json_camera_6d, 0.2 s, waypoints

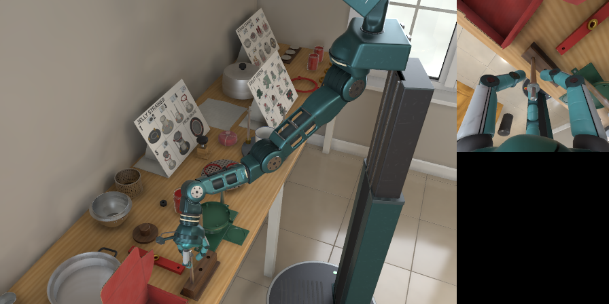R -121 344 1464, -1 79 61, 18 -60 78, 31, tips 0 -23 152, 20 12 152, -20 12 152. Base. Camera 2144, 0 -79 -61
{"arm": {"position": [-0.121, 0.344, 1.464], "rotation": [-0.983, -0.115, 0.141, 0.182, -0.600, 0.779], "gripper": 0.031, "thumb": [0.000, -0.023, 0.152], "index": [0.020, 0.012, 0.152], "middle": [-0.020, 0.012, 0.152]}, "base": [0.000, 0.000, 0.000]}

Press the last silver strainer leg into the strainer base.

{"arm": {"position": [-0.122, 0.352, 1.470], "rotation": [-0.983, -0.118, 0.140, 0.182, -0.598, 0.780], "gripper": 0.031, "thumb": [0.000, -0.024, 0.152], "index": [0.021, 0.012, 0.152], "middle": [-0.020, 0.012, 0.153]}, "base": [0.000, 0.000, 0.000]}
